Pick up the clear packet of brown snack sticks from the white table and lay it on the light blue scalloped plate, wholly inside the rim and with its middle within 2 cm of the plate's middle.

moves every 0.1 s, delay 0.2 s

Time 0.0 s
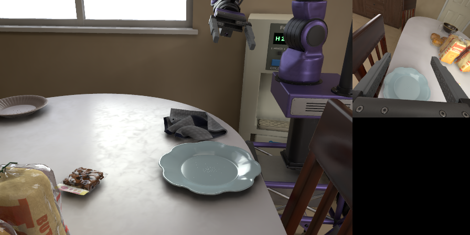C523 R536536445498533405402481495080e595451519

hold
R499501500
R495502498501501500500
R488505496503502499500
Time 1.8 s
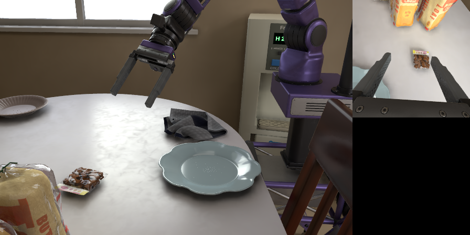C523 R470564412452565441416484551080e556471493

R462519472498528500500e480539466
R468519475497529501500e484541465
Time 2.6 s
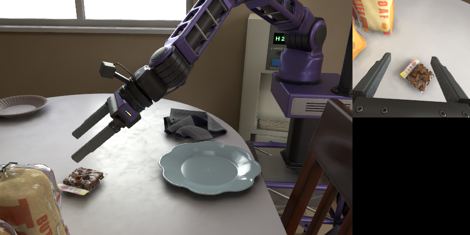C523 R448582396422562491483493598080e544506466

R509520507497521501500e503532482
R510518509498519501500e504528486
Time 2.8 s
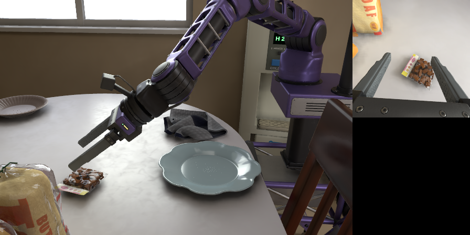C523 R449587397421561504502496600080e544514462

R511516509498517501500e503526488
R510513508499513501500e503521490
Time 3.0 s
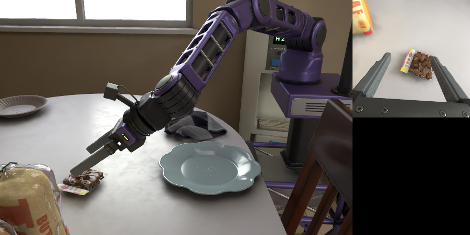C523 R451591399422561515517498599080e545520458

R508510507499510501500e503515493
R506507505499507501500e501511495
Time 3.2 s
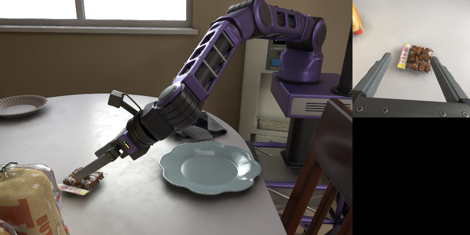C523 R453594401424561522527499596080e546525456

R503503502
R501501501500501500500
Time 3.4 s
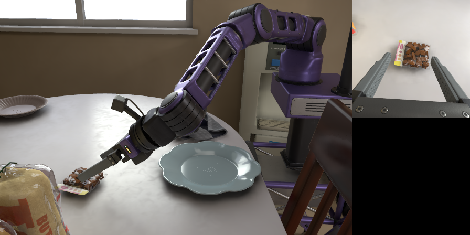C523 R455595402425560526533500594080e546527455

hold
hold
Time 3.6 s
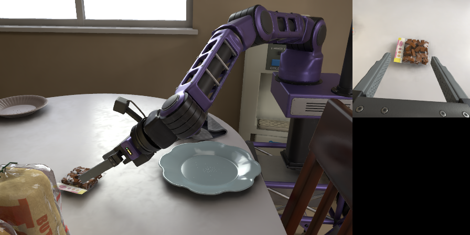C523 R455596402425560527534500594080e546527455

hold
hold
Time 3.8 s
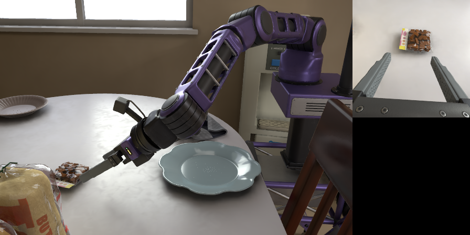C523 R455596402425560527534500594080e546528455

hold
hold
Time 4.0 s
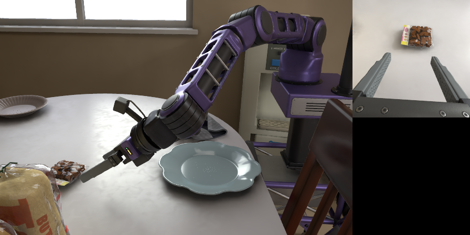C523 R455596402425560527534500594080e546528455

R491500506
R482501512500499500500
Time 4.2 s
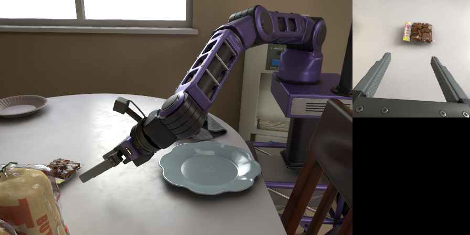C523 R455596402425560527534500594080e546528455

R474501518500498501500
R469500521500498501500
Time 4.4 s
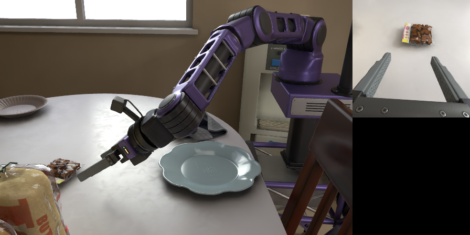C523 R451596405425560526533500594080e544528457

R464502524500497501500
R462504526500497501500
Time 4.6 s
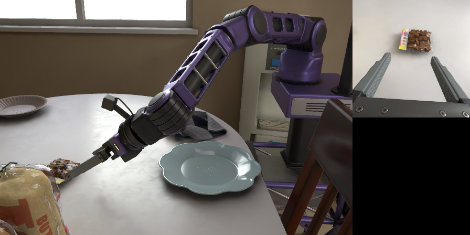C523 R444596409424560525532500595080e541528460

R466509524500498501500
R473516518501498500500
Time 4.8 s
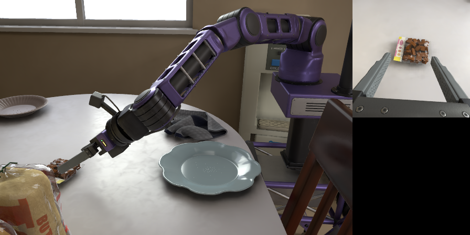C523 R436597415423559524530500596080e538530463

R484520511
R493520505
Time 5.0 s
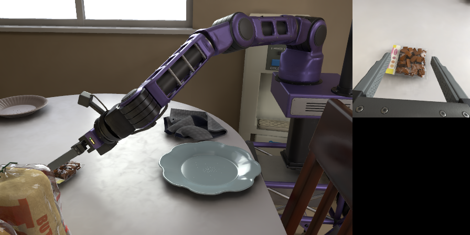C523 R430600419423559523528500596080e536535465

R498516501
R500512499
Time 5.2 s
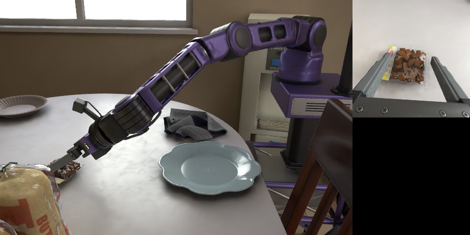C523 R428605420423559523528500596080e536540465

hold
R500502500
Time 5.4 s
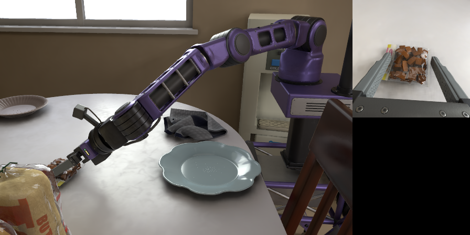C523 R428607420423559523528500596080e536543465

hold
hold
